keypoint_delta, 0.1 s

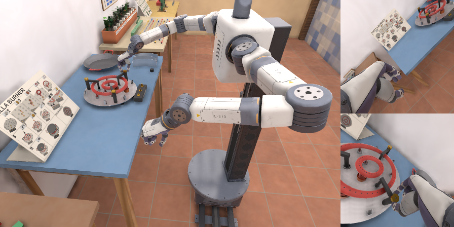R -320 707 1360, 0 100 0, -99 0 10, 11, tips 12 29 124, 16 64 125, 7 45 70, -10 40 62, -21 41 56. L -57 596 570, 0 100 1, 95 0 -31, 25, tips 15 -27 124, 24 -67 126, 7 -67 126, -10 -40 66, -21 -40 60. Base. Camera 819, 0 63 78, 100 1 0

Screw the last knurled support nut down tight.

R500499500507501499494501501t503496500i499504500m500500499r500500500l500500500 L500500500496500502505500499t500500500m500500500r500500500l500500499 B500500500
